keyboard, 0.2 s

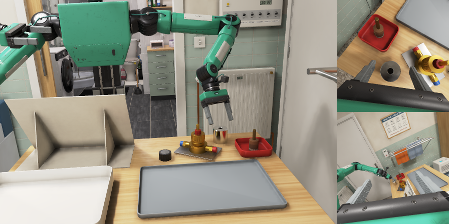R -436 78 1085, 100 7 -5, -6 23 -97, 110. L 195 451 1190, 21 85 -49, -91 -1 -40, 84. Base. Camera 551, -1 32 95, 100 4 0

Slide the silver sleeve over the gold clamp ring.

L> d2 f6 w1
